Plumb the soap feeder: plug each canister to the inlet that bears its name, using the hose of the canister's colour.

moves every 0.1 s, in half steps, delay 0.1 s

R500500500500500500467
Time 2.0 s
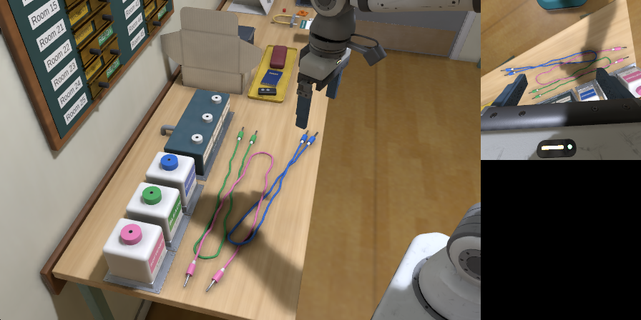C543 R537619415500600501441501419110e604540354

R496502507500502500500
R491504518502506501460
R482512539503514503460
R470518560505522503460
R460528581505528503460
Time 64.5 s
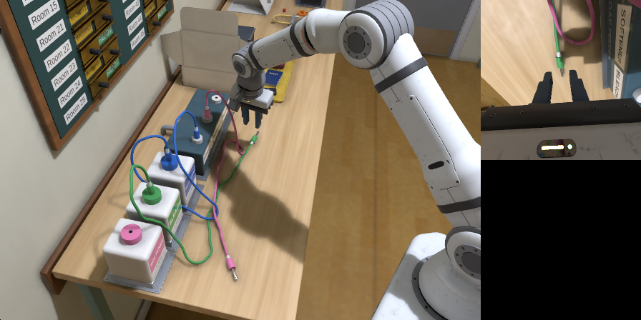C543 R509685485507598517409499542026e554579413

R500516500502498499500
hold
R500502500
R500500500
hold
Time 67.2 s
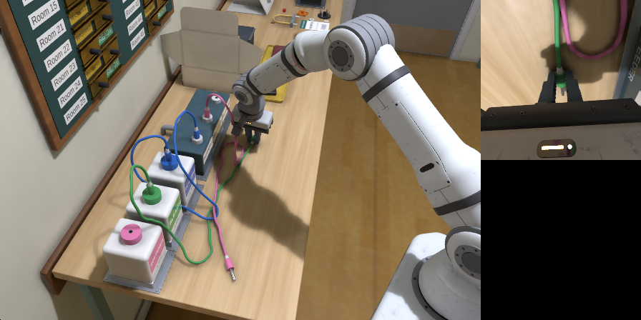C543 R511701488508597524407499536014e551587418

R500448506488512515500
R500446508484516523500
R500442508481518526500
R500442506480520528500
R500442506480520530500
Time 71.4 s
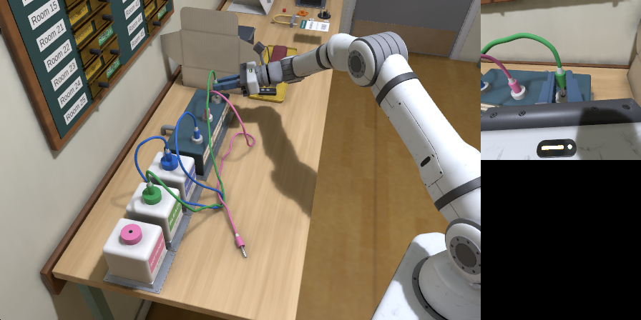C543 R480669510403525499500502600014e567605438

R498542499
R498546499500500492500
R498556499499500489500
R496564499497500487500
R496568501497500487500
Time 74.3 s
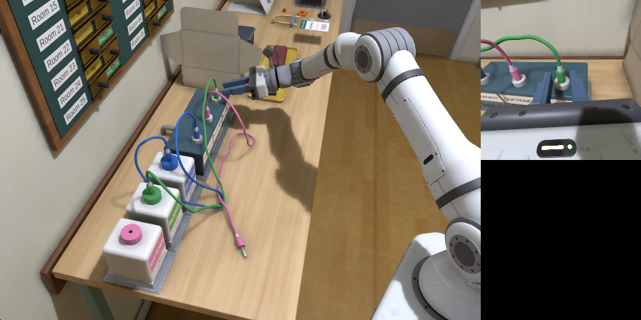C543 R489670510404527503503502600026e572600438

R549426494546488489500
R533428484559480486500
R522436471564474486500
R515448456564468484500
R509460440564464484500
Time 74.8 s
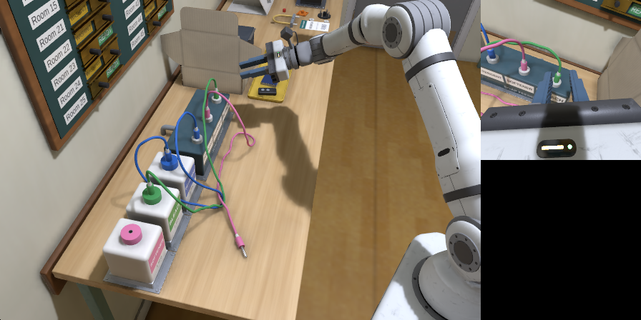C543 R500653507406534504490464593026e579583431

R504472429562460483500
R502484420558458482500
R499490417558456484500
R497492415555452485500
R499492417555450487500
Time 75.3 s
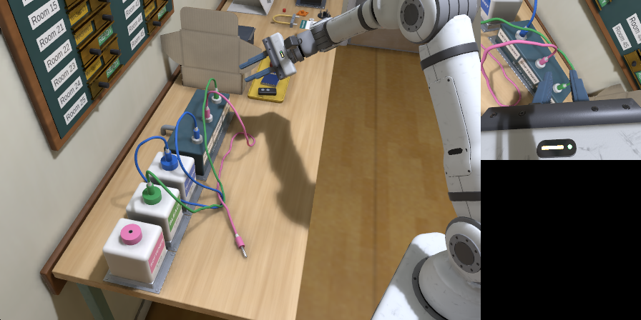C543 R501647489413549495456428554026e580569419

R498494419554450489500
R498494419554448491500
R498494419551446493500
R500494421550446492500
R498494421549444494500
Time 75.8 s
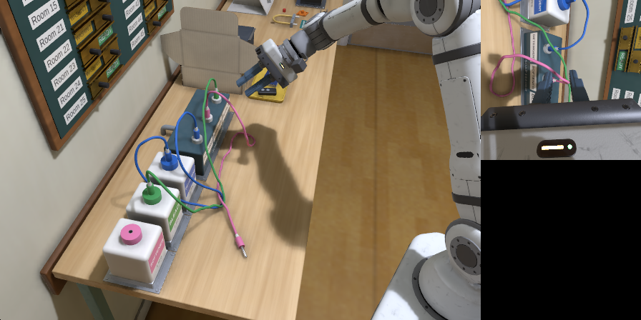C543 R501645469423562485439421493026e579560407

R497494423549444496500
R499494423546442498500
R499496423546440498500
R499494425544440499500
R499494425543440501500
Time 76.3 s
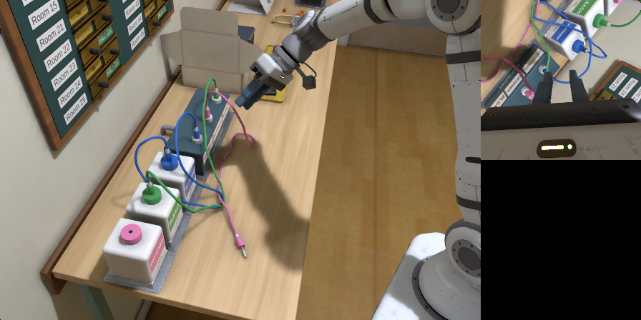C543 R500644450435573478454439435026e579553395

R500496428541438500500
R500498428541436502500
R498500429539436502500
R498502427536436503500
R498504429534434503500
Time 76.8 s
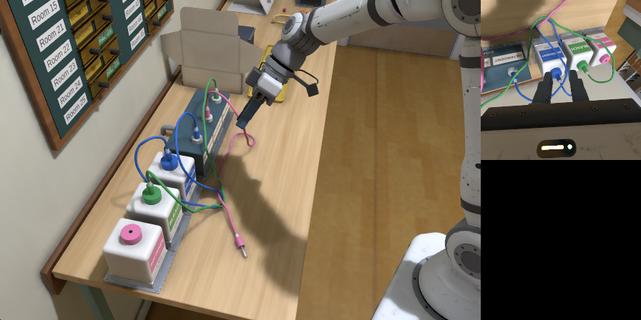C543 R500643432448581474499469405026e579549384

R499510432532434502500
R499518434531432502500
R500526436529432501500
R499532440527430501500
R500540446525430500500
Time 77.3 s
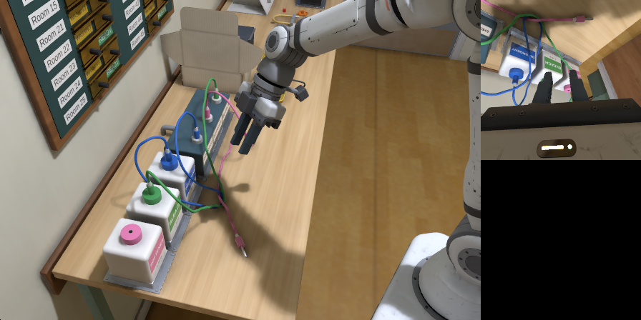C543 R499647415463589472554496416026e578547377

R500550451521430497500
R501558457519428497500
R499564465517428498500
R499566471515428498500
R502568476513428497500
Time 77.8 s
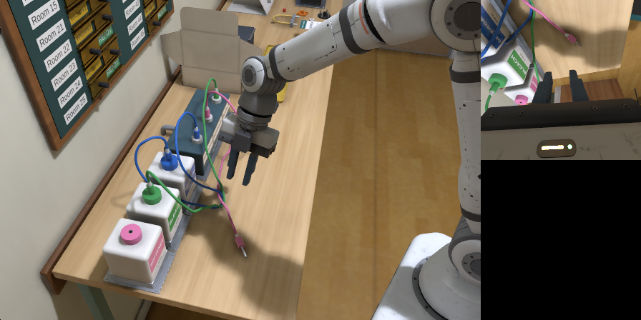C543 R499660403482594472593507463026e570549377

R501570480511428497500
R500572484507430496500
R501572490505440495500
R502568494502454494500
R501560496499470496500
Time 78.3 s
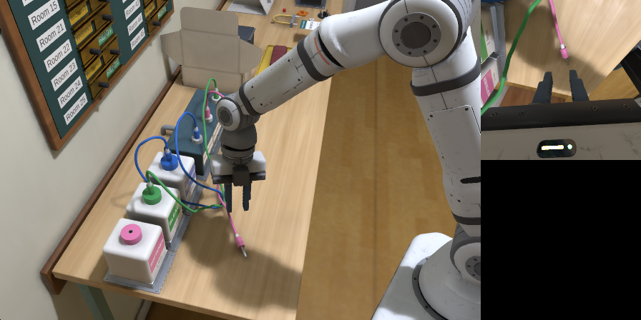C543 R499677398502597475597504522026e556557380

R501550498497484495500
R501538498497494495500
R502524501499500496500
R500514500
hold
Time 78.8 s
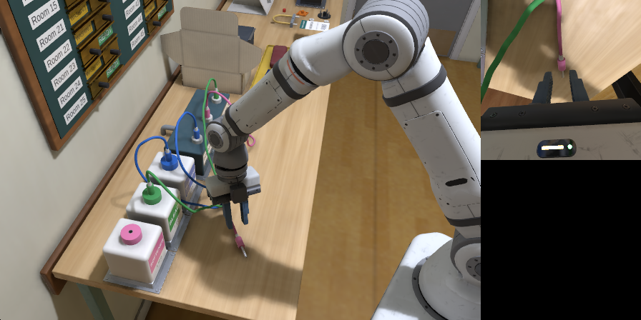C543 R499689398510596474593501537026e547564383

R500502500500500500500
hold
hold
R502508499
R503520495
R504536491500498500500
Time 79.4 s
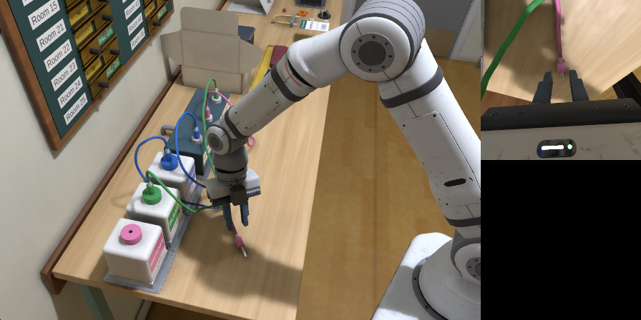C543 R499691398510596474593500536026e547565383

R505546489
R507546489500498500500
R507540489
R504528493
R502518494
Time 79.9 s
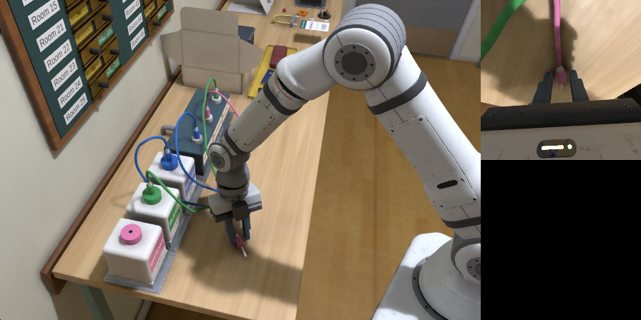C543 R500701395510596474593500538026e542569385

R501508498
hold
hold
R500498500500500500474
hold
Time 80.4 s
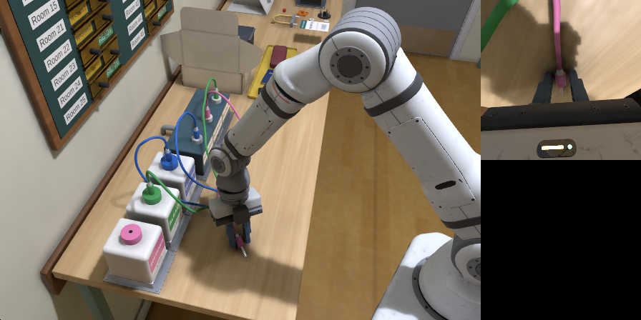C543 R500703395510596474593500538026e541570385

hold
R500500500
R500498500
R500490500
R501476498502500501500
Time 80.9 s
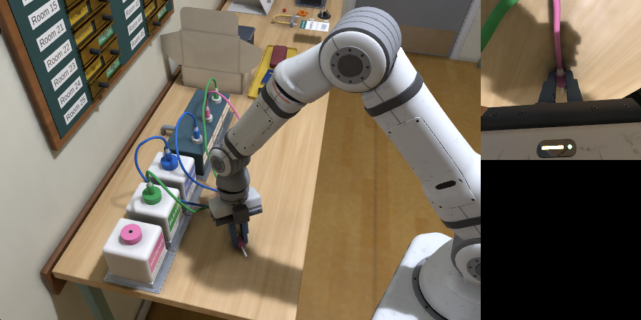C543 R500702395510596474593500538014e541570385

R499452496507498504500
R497430495514498508500
R498410493522498512500
R498400493529498514500
R496396493533496515500
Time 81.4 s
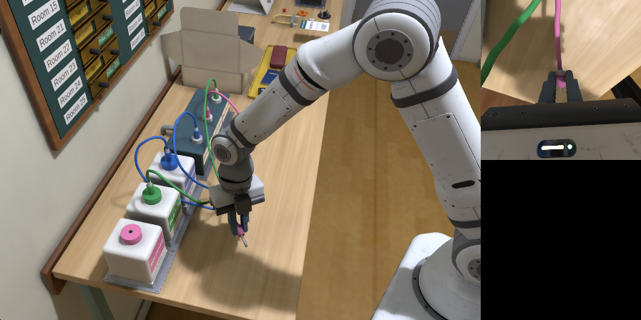C543 R500687394505599486592501539014e550561378

R491396494535496517500
R485398494535498517500
R479398493535498517500
R471400491537498518500
R466402489537496518500
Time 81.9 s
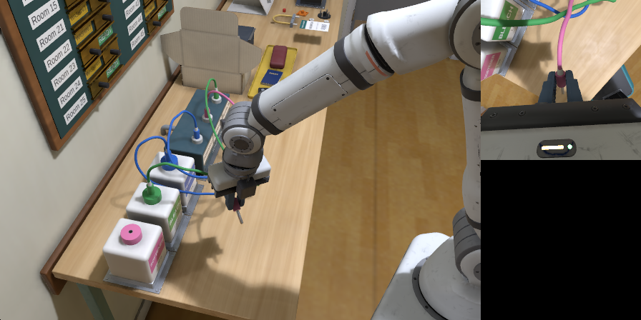C543 R496661392490598516591502541014e570547363

R460404488537496518500
R455408488537496518500
R444418485536498520500
R435432481534498519500
R421450477535496517500
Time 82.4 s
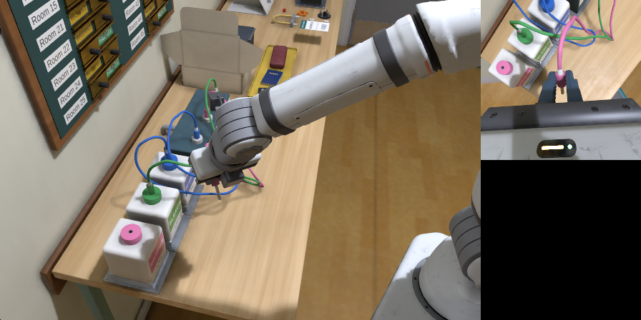C543 R485639389475586544589503545014e580543355

R413468475537496518500
R406484473537496518500
R402496470536496520500
R404510471536496520500
R410524472536496520500
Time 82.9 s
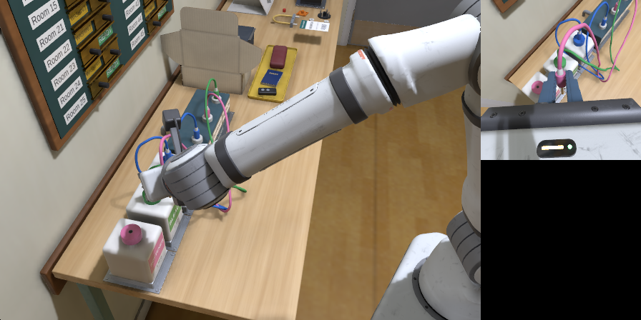C543 R462633383462564567588502548014e566548350

R423544478535498517500
R436560483533498517500
R453570492526496513500
R468570498518496511500
R481560503511498507500
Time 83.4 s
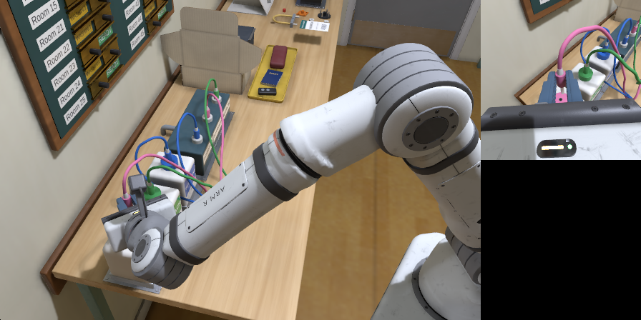C543 R446646379454540580587500550014e544562343

R488548505
R493530504
R497518503
R499508502
hold
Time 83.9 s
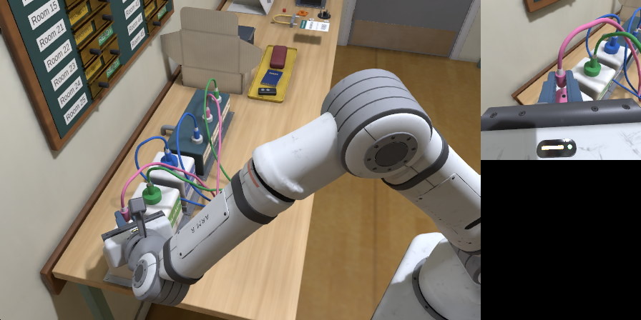C543 R443656379453536581586500550014e535569341

hold
hold
hold
R501502502501500502500
R501508502503500503500
R501514502
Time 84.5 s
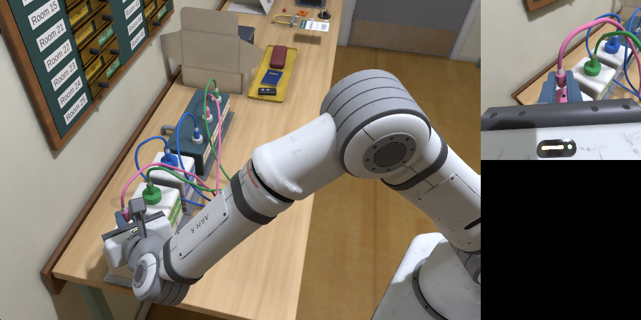C543 R443656380453536581586501550014e535569341

R499518502
R502522501
R502526501
R500532500498500499500
R500538500497500497500
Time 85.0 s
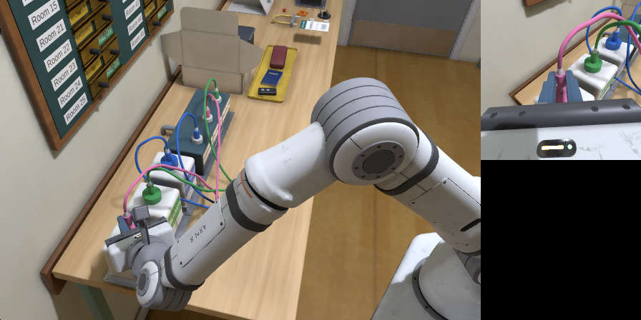C543 R443660380452534581586501550014e532572341

R502544501495500497500
R500550500493500494500
R500556500489500493500
R499562502488500491500
hold
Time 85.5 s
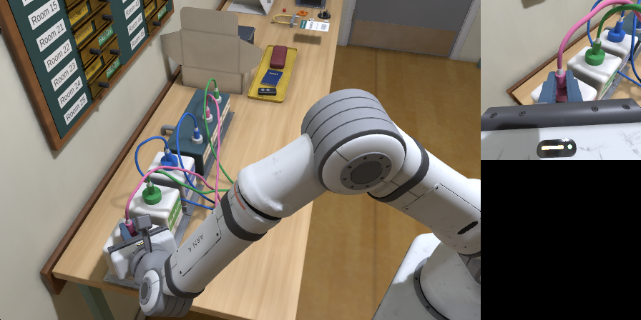C543 R443666380452535581586502550014e529575341

R501542502492500492500
R502526501495500495500
R502510501497500497500
R502498501499500498500
R502490501501500498500
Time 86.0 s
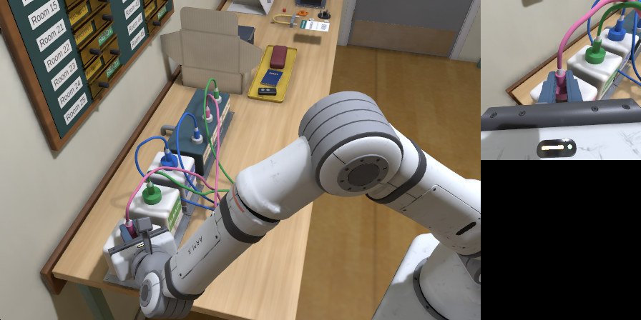C543 R443666380452534581586502550014e529576341

R502488501
hold
hold
R502498501500500500500
hold
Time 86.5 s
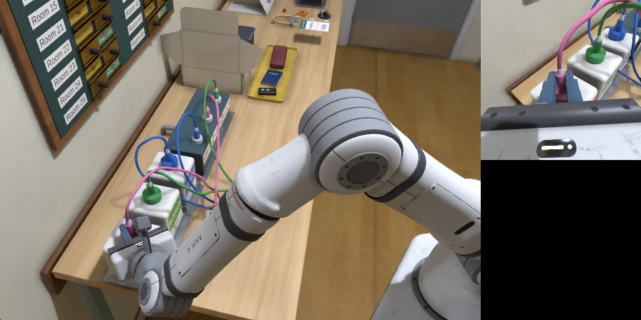C543 R443666380452535581586501551014e530575341

hold
hold
R500500500
hold
hold
hold
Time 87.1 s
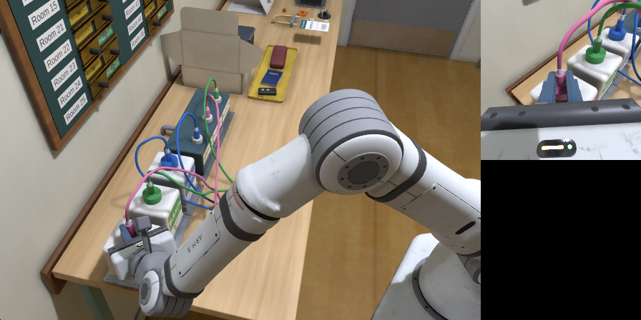C543 R443666380452535581586501551014e530575341

R500500500500500500518
hold
hold
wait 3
R502496499
R506488491
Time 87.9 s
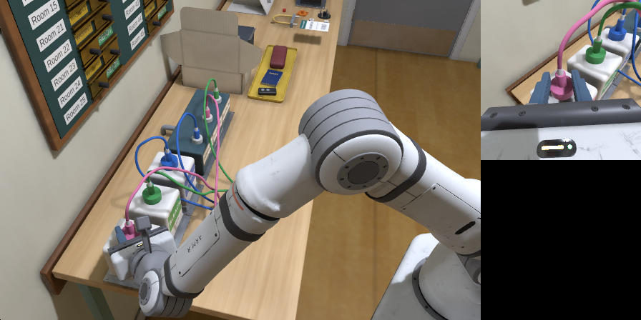C543 R443666380452535581586501551032e530575341

R513478481502500501500
R524468465
R531456452
R535440443
R537424437
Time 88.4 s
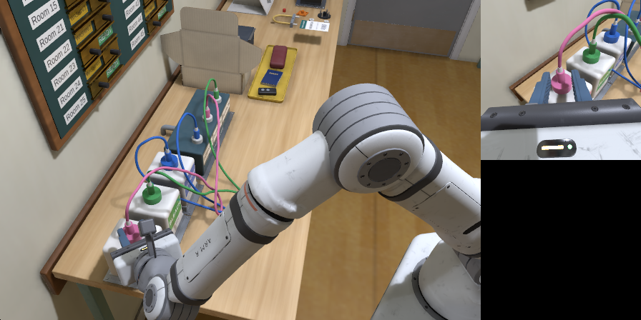C543 R447661374452534581586501551032e534571338

R537410437
R536404441
R532410448
R526424457
R518444470
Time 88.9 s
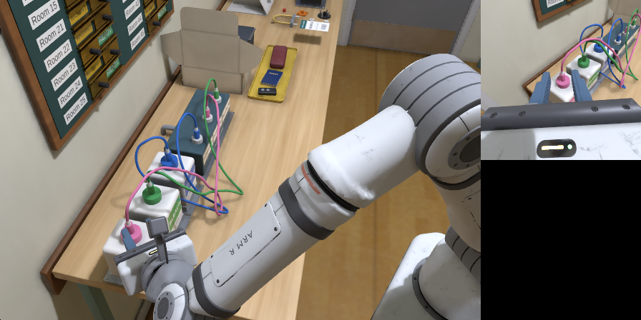C543 R456639359452534581586501551032e550559333

R511464480
R506484491
hold
R500500500
hold
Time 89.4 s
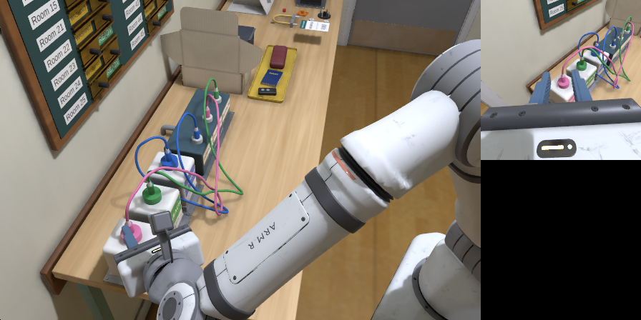C543 R459631354452534581586501551032e555555333

hold
hold
hold
hold
hold
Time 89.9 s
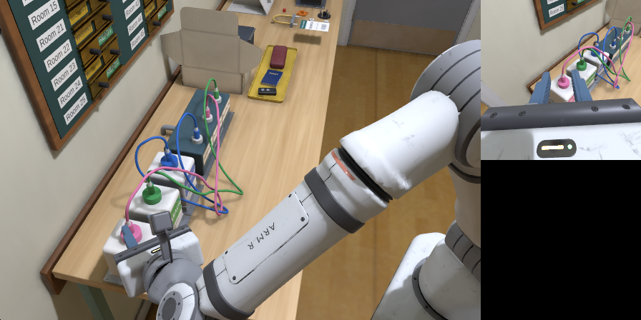C543 R458631354452534581586501551032e555555333

hold
hold
hold
hold
hold
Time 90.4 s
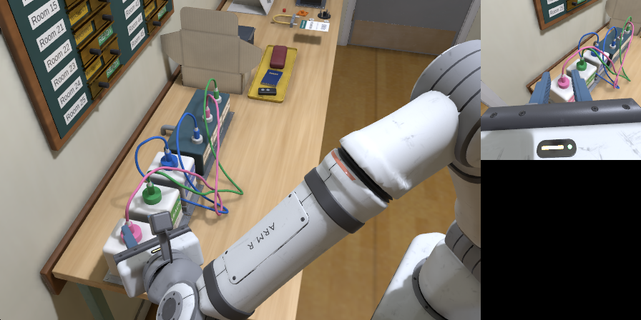C543 R458631354452534581586501551032e555555333

done
